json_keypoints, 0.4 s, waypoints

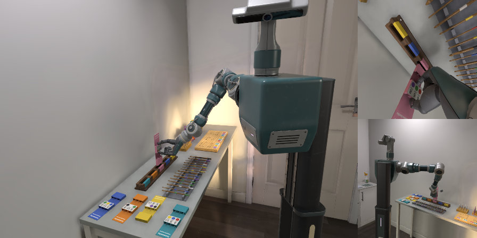R 424 -494 147, 100 -10 0, 0 0 -100, 22, tips 15 21 124, 15 72 126, 6 44 68, -10 41 60, -22 40 55. Base. Camera 341 670 625, -3 -96 -26, -100 4 -5
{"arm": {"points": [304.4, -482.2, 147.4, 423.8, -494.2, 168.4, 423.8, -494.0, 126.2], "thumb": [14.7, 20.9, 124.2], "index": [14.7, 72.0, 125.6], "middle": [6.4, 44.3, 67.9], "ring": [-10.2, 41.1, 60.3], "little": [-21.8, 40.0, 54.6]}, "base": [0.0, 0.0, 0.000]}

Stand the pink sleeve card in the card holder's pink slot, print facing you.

{"arm": {"points": [309.2, -484.5, 145.6, 428.7, -496.2, 159.1, 428.7, -496.1, 132.0], "thumb": [14.9, 25.9, 123.4], "index": [15.2, 66.9, 124.8], "middle": [6.3, 44.3, 68.1], "ring": [-10.2, 41.2, 60.4], "little": [-21.4, 39.9, 54.6]}}
